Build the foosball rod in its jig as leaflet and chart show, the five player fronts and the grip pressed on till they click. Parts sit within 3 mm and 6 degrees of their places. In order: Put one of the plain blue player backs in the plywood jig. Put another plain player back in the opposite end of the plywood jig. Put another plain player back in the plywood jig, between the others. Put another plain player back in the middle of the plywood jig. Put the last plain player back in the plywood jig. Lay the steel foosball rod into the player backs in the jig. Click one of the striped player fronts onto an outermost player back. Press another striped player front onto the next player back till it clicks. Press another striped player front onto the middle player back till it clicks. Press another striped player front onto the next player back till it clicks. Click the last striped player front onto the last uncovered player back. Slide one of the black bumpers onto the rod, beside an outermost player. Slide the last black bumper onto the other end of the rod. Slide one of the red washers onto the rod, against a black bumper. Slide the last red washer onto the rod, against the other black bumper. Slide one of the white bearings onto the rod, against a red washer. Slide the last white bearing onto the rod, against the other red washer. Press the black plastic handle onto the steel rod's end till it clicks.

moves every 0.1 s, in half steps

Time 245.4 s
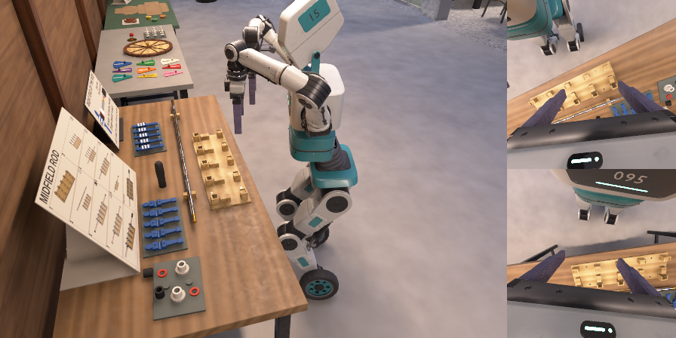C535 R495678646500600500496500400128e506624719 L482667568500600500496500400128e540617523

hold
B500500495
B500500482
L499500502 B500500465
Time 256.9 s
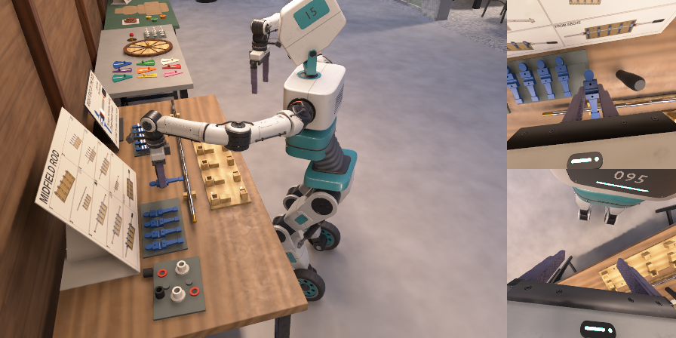C535 R504678671500600500462500407128e539624736 L410719550499600501475499597031e482658529

L569492584504500496500
L569494584
L567494586506500496500e512496490
L563494590e504488500
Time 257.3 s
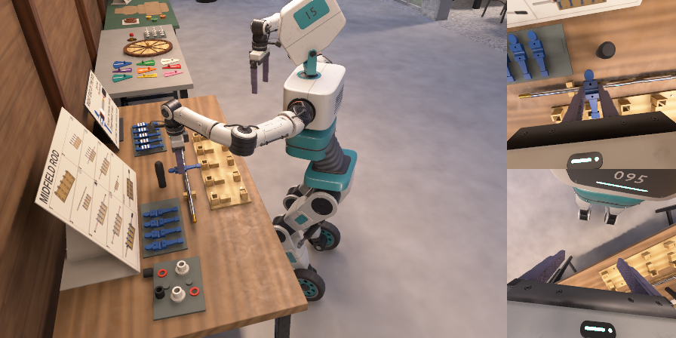C535 R504678671500600500462500407128e539624736 L425717569500600503475497597031e486659525

L559496592504500498500
L555498596504500498500
L549498600506500496500
L545498600
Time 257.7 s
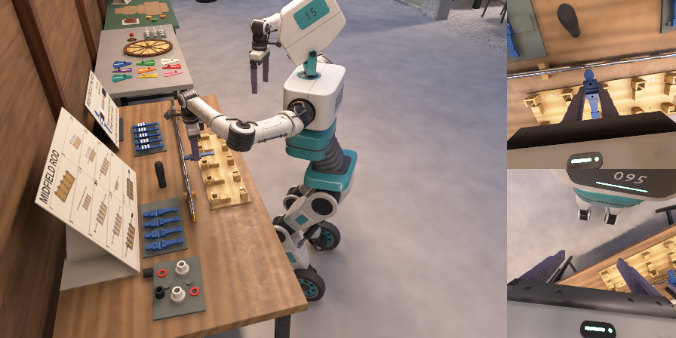C535 R504678671500600500462500407128e539624736 L437716589500600505475495597031e484656528

L540500601506500498500e471472541
L536502603
L532502605506500498500
L526502607506502498500
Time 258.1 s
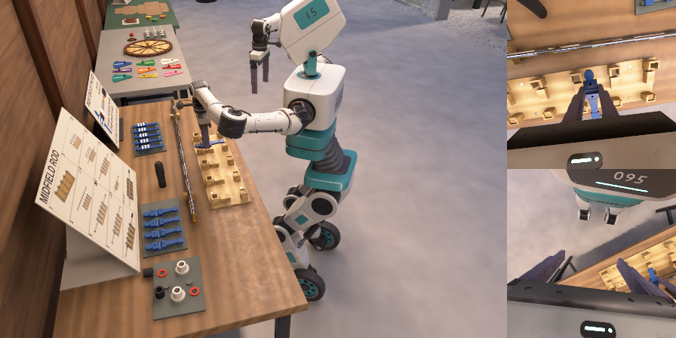C535 R504678671500600500462500407128e539624736 L445716612501600507475493597031e476650539

L516504607506502498500
L502508606506500498500e465478579
L490510608506500498500
L476512605506500500500
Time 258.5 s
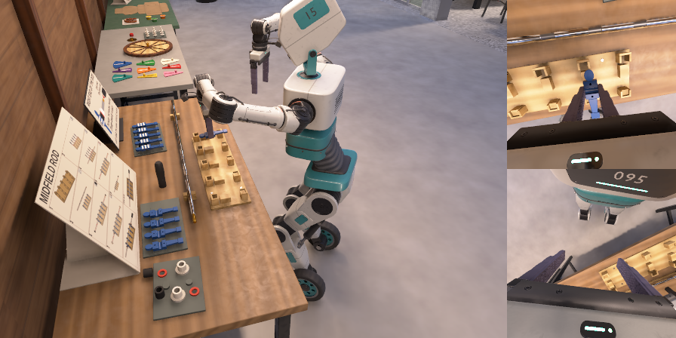C535 R504678671500600500462500407128e539624736 L446718636503599511475490596031e468645557

L466514601506500500500
L463520593506500500500
L463526581506500502500
L474534551
